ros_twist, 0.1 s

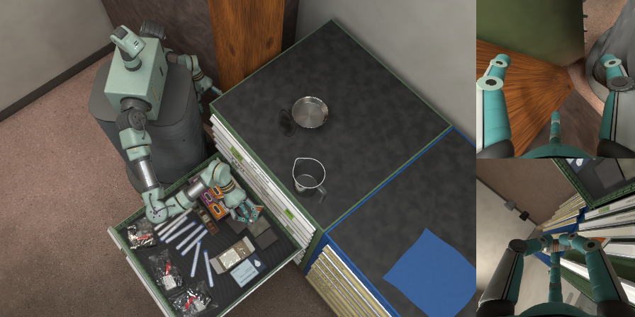R 529 -499 935, 53 -52 -67, 58 80 -17, 22, tips 0 -13 146, 13 7 146, -25 14 151. L 276 164 692, 45 -34 -82, -69 -72 -9, 142, tips 0 82 147, 71 -41 147, -71 -41 147. Camera 622 -989 2710, -8 38 -92, 99 12 -4

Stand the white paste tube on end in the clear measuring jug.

right_twist: {linear: {x: 0.057, y: 0.054, z: 0.222}, angular: {x: -0.47, y: -0.02, z: 0.44}}
right_gripper: {position: 0.007}
right_thumb: {thumb_x: 0.000, thumb_y: 0.000, thumb_z: 0.000}
right_index: {index_x: 0.000, index_y: 0.000, index_z: 0.000}
right_middle: {middle_x: 0.000, middle_y: 0.000, middle_z: 0.000}
left_twist: {linear: {x: 0.000, y: 0.000, z: 0.000}, angular: {x: 0.00, y: 0.00, z: 0.00}}
left_gripper: {position: 0.142}
left_thumb: {thumb_x: 0.000, thumb_y: 0.000, thumb_z: 0.000}
left_index: {index_x: 0.000, index_y: 0.000, index_z: 0.000}
left_middle: {middle_x: 0.000, middle_y: 0.000, middle_z: 0.000}
